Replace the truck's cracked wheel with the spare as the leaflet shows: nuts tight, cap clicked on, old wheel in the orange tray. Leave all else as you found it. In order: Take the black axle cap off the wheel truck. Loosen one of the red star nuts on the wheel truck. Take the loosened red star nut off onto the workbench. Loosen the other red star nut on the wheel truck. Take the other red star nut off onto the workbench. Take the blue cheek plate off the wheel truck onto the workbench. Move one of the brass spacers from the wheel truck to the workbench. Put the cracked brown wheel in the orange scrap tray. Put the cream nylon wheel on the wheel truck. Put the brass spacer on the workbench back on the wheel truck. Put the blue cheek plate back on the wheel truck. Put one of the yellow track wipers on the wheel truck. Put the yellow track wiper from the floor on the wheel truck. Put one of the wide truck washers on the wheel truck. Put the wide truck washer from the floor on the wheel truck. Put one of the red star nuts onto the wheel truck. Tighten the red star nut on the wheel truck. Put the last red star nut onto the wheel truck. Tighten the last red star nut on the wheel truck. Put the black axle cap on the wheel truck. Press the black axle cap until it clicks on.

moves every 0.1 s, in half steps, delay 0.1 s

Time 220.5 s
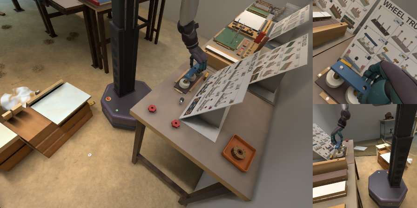C552 R575626417506599509589499455025t515528624i522569625m504567624r487564621l472566609e529491404

R498496502500500500500
Rt501523492m500494498r501496499
R496500501
R496508501
R496510501
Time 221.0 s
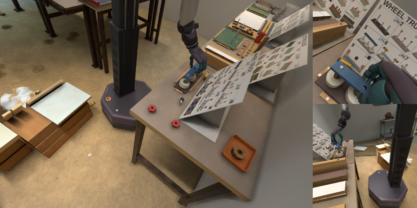C552 R575626417506599509589499454025t515528624i522569625m504567624r488564621l472566609e530491405

hold
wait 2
R500498502
R500500500498502502500
R500504500
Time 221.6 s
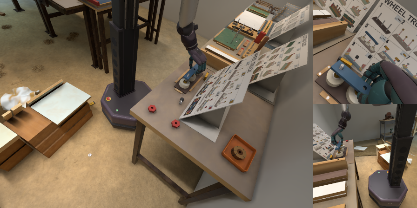C552 R575628417506599509589499454025t515528624i522569625m504567624r488564621l472566609e530493404

R500506500
hold
hold
hold
